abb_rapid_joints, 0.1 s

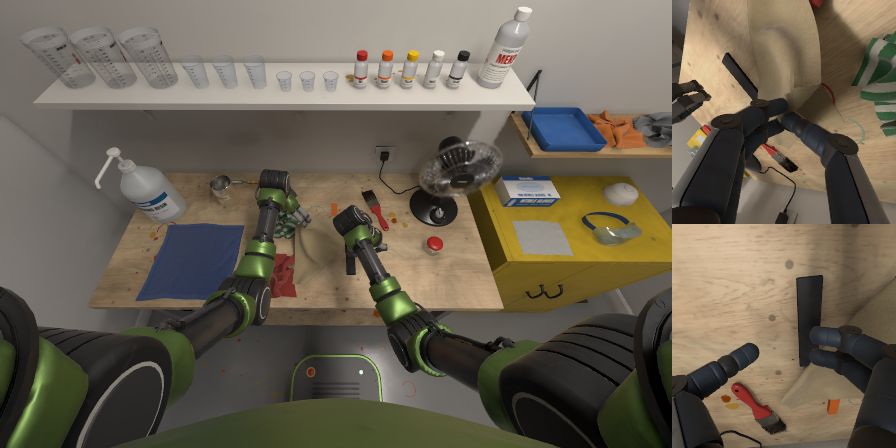R joints -24 11 83 -36 -106 -73, 504 -100 989, 2 4 -100, -1 100 4, 45, tips 0 -31 129, 12 31 131, -12 31 131. L joints -5 22 75 -3 -81 -126, 610 117 1037, -18 -47 -87, 66 60 -46, 0, tips 0 4 145, 12 -5 146, -12 -5 146. Torso joints 845. Base. Head 0 58. Camera 103 0 1836, 53 0 -85, 0 -100 0
T_ROB_R: MoveAbsJ [-23.7,11.1,83.5,-36.4,-106.5,-73.2], vmax, fine, tool0;
T_ROB_R: g_MoveTo 45.1;
T_ROB_R: Set_thumb [0.0,-31.4,129.4];
T_ROB_R: Set_index [11.5,30.8,130.6];
T_ROB_R: Set_middle [-11.5,30.8,130.6];
T_ROB_L: MoveAbsJ [-4.6,22.4,75.5,-2.8,-81.2,-126.0], vmax, fine, tool0;
T_ROB_L: g_MoveTo 0.0;
T_ROB_L: Set_thumb [0.0,4.3,144.6];
T_ROB_L: Set_index [11.5,-4.8,146.3];
T_ROB_L: Set_middle [-11.5,-4.9,146.2];
Set_torso [845.0];
Set_base [0.0,0.0,0.0];
Set_head [0.0,58.0];

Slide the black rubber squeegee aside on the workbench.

T_ROB_R: MoveAbsJ [-27.4,18.4,68.7,-35.7,-103.9,-66.5], vmax, fine, tool0;
T_ROB_R: g_MoveTo 46.9;
T_ROB_R: Set_thumb [0.0,-32.3,129.4];
T_ROB_R: Set_index [11.5,31.4,130.3];
T_ROB_R: Set_middle [-11.5,31.4,130.3];
T_ROB_L: Set_thumb [0.0,-26.4,122.9];
T_ROB_L: Set_index [11.5,21.2,131.1];
T_ROB_L: Set_middle [-11.5,20.2,131.5];
